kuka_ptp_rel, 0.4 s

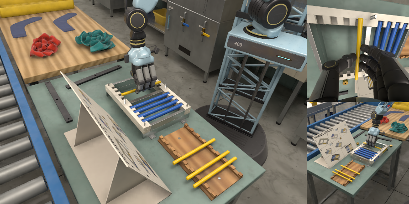R joints 44 39 12 109 7 35 -111, 595 -304 849, 7 19 -98, 33 92 21, 6, tips 0 -15 175, 30 14 178, 0 14 177, -30 14 178. Torso joints 482. Base. Camera 1230 182 1415, -65 -43 -63, -59 81 5

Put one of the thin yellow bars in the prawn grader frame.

PTP_REL {A1 -0.29, A2 1.05, A3 -0.11, A4 -0.66, A5 -0.67, A6 0.43, A7 -0.25}
GRIP(0.0)
